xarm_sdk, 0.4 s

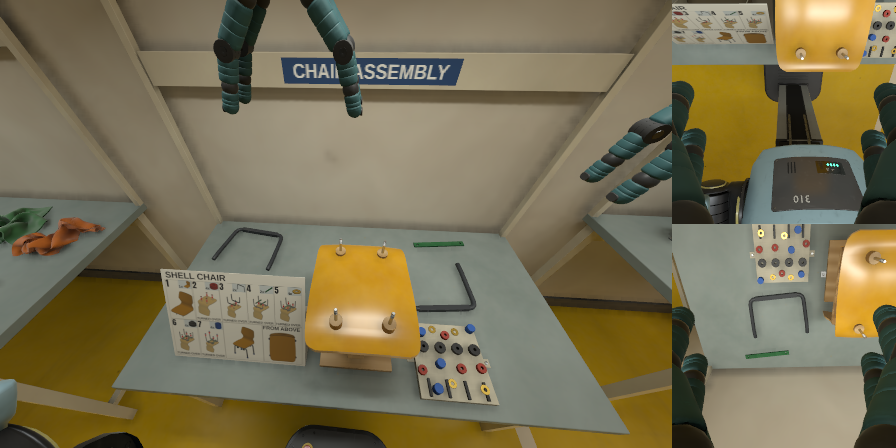R 352 -323 1377, 0 0 -100, 0 100 0, 112, tips 19 -66 131, 19 66 131, -19 66 131, -19 -66 131. L 407 70 1432, 0 0 -100, 0 -100 0, 112, tips 19 66 131, 19 -66 131, -19 -66 131, -19 66 131. Base. Camera 138 1 1504, 71 6 -70, 8 -100 0
right.set_servo_cartesian([352.3, -323.0, 1377.3, 179.8, -0.2, 180.0])
right.set_gripper_position(850)
right.move_thumb(18.6, -65.8, 131.2)
right.move_index(18.6, 65.7, 131.2)
right.move_middle(-18.6, 65.7, 131.2)
right.move_ring(-18.6, -65.7, 131.2)
left.set_servo_cartesian([407.3, 69.7, 1432.4, -179.8, 0.2, 0.1])
left.set_gripper_position(850)
left.move_thumb(18.5, 66.1, 131.0)
left.move_index(18.6, -66.1, 131.0)
left.move_middle(-18.6, -66.1, 131.0)
left.move_ring(-18.6, 66.1, 131.0)
base.move(0.0, 0.0, 0.0)

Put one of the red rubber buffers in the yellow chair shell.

right.set_servo_cartesian([350.2, -320.7, 1378.5, 179.9, -0.1, 180.0])
left.set_servo_cartesian([405.3, 72.1, 1433.3, -179.9, 0.1, 0.1])
base.move(14.1, -19.4, 1.2)
